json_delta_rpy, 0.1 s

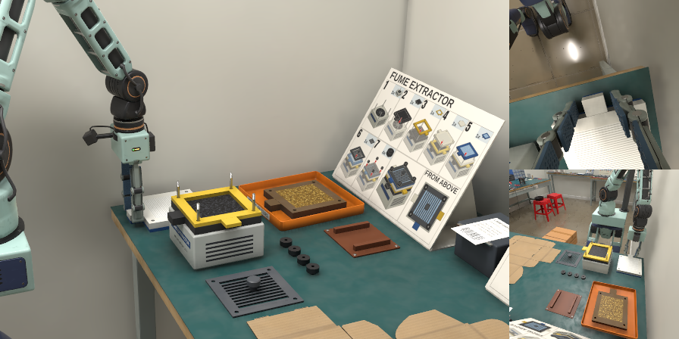R 364 244 34, 0 0 -100, -1 100 0, 52. Base. Camera -48 -1366 806, 37 85 -38, 92 -39 1

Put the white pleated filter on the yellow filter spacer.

{"arm": {"rotation": {"roll": 0.0, "pitch": 0.0, "yaw": 0.5}, "grip": 0.14}}
